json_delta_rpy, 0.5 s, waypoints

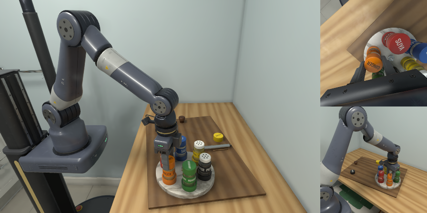R 507 -147 119, 1 -1 -100, 26 97 0, 45. Base. Camera 550 -625 556, -11 90 -43, 99 9 -6

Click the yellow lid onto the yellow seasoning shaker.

{"arm": {"position": {"x": 0.2, "y": 0.0, "z": 7.4}, "rotation": {"roll": 0.0, "pitch": 0.1, "yaw": 0.0}, "grip": 0.56}, "base": {"forward": -0.1, "left": -0.1, "turn_left": 0.0}}
